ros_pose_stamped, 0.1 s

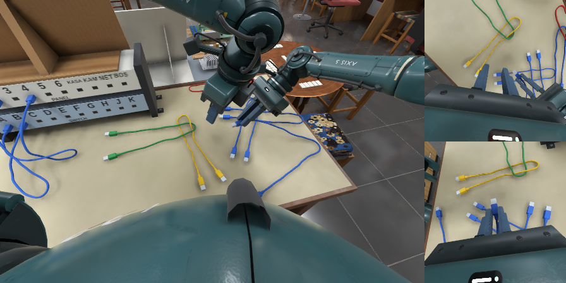R 500 -27 75, -35 60 -72, 86 51 1, 13. L 414 46 173, 14 27 -95, 89 -45 0, 28. Base. Head 8 52. Camera 104 11 467, 61 9 -79, 14 -99 0
right_pose: {position: {x: 0.4998, y: -0.0273, z: 0.0754}, orientation: {x: -0.460, y: -0.806, z: -0.187, w: 0.322}}
right_gripper: {position: 0.0129}
left_pose: {position: {x: 0.4144, y: 0.0455, z: 0.1730}, orientation: {x: -0.841, y: -0.519, z: -0.131, w: 0.079}}
left_gripper: {position: 0.0283}
base: {forward: 0.0000, left: 0.0000, turn_left: 0.000}
head: {pan: 0.140, tilt: 0.908}

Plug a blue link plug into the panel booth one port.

right_pose: {position: {x: 0.4997, y: -0.0273, z: 0.0753}, orientation: {x: -0.459, y: -0.807, z: -0.187, w: 0.322}}
right_gripper: {position: 0.0000}
left_pose: {position: {x: 0.3947, y: 0.0128, z: 0.1539}, orientation: {x: -0.751, y: -0.639, z: -0.124, w: 0.104}}
base: {forward: -0.0001, left: 0.0002, turn_left: 0.000}
